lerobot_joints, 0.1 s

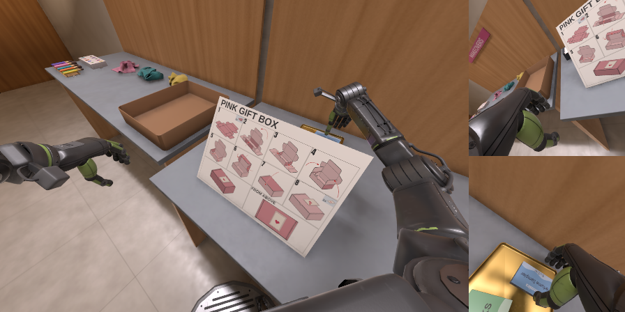R joints 60 52 -38 61 31 -79 51, 591 -568 918, 2 0 -100, 58 -81 1, 62, tips 15 8 124, 21 85 125, 4 85 125, -12 85 121, -27 88 109. L joints 63 71 -49 129 72 -64 27, 444 215 1018, 17 -9 -98, -85 48 -19, 50, tips 15 -14 124, 21 -79 126, 4 -80 125, -12 -79 121, -28 -82 109. Torso joints 386. Base. Camera 101 -19 1357, 68 -16 -71, -23 -97 0
{"right_j1.pos": 59.8, "right_j2.pos": 51.8, "right_j3.pos": -37.8, "right_j4.pos": 61.2, "right_j5.pos": 31.5, "right_j6.pos": -78.9, "right_j7.pos": 51.2, "right_grip.pos": 64, "right_thumb_x.pos": 15.1, "right_thumb_y.pos": 8.4, "right_thumb_z.pos": 124.1, "right_index_x.pos": 20.6, "right_index_y.pos": 85.4, "right_index_z.pos": 125.1, "right_middle_x.pos": 4.3, "right_middle_y.pos": 85.3, "right_middle_z.pos": 125.3, "right_ring_x.pos": -12.3, "right_ring_y.pos": 85.4, "right_ring_z.pos": 121.2, "right_little_x.pos": -27.4, "right_little_y.pos": 87.6, "right_little_z.pos": 109.3, "left_j1.pos": 63.0, "left_j2.pos": 71.0, "left_j3.pos": -48.9, "left_j4.pos": 128.7, "left_j5.pos": 71.6, "left_j6.pos": -63.7, "left_j7.pos": 27.3, "left_grip.pos": 52, "left_thumb_x.pos": 15.0, "left_thumb_y.pos": -14.0, "left_thumb_z.pos": 124.4, "left_index_x.pos": 20.8, "left_index_y.pos": -79.0, "left_index_z.pos": 125.6, "left_middle_x.pos": 4.0, "left_middle_y.pos": -79.6, "left_middle_z.pos": 125.2, "left_ring_x.pos": -12.2, "left_ring_y.pos": -79.5, "left_ring_z.pos": 121.4, "left_little_x.pos": -27.6, "left_little_y.pos": -81.6, "left_little_z.pos": 109.5, "t1.pos": 386.2, "forward.pos": 0.0, "left.pos": 0.0, "turn_left.pos": 0.0}

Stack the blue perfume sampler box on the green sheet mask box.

{"right_j1.pos": 57.5, "right_j2.pos": 51.9, "right_j3.pos": -39.5, "right_j4.pos": 61.0, "right_j5.pos": 32.2, "right_j6.pos": -75.7, "right_j7.pos": 52.9, "right_grip.pos": 64, "right_thumb_x.pos": 15.1, "right_thumb_y.pos": 7.9, "right_thumb_z.pos": 124.1, "right_index_x.pos": 20.6, "right_index_y.pos": 85.2, "right_index_z.pos": 125.1, "right_middle_x.pos": 4.4, "right_middle_y.pos": 85.8, "right_middle_z.pos": 125.3, "right_ring_x.pos": -12.3, "right_ring_y.pos": 85.9, "right_ring_z.pos": 121.2, "right_little_x.pos": -27.4, "right_little_y.pos": 87.7, "right_little_z.pos": 109.3, "left_j1.pos": 63.0, "left_j2.pos": 71.0, "left_j3.pos": -49.0, "left_j4.pos": 128.7, "left_j5.pos": 71.5, "left_j6.pos": -63.7, "left_j7.pos": 27.3, "left_grip.pos": 52, "left_thumb_x.pos": 15.2, "left_thumb_y.pos": -14.9, "left_thumb_z.pos": 124.6, "left_index_x.pos": 20.8, "left_index_y.pos": -79.1, "left_index_z.pos": 125.6, "left_middle_x.pos": 4.1, "left_middle_y.pos": -79.7, "left_middle_z.pos": 125.3, "left_ring_x.pos": -12.2, "left_ring_y.pos": -79.2, "left_ring_z.pos": 121.4, "left_little_x.pos": -27.7, "left_little_y.pos": -81.2, "left_little_z.pos": 109.5, "t1.pos": 386.4, "forward.pos": 0.0, "left.pos": 0.0, "turn_left.pos": 0.0}
